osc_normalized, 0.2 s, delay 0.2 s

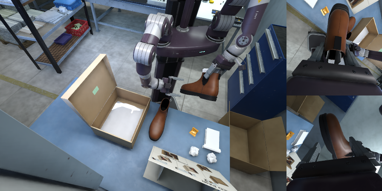R 303 -91 1032, 19 97 -16, -67 25 70, 94. L 357 40 1169, 10 -35 -93, 0 -93 36, 61. Base. Camera 834 -450 1727, -58 13 -80, 17 99 4

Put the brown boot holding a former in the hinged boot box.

[0.021, 0.136, -0.009, 0.000, 0.000, 0.000, -0.99, 0.001, 0.003, 0.000, 0.000, 0.000, 0.000, -0.07, 0.000, 0.000, 0.000]
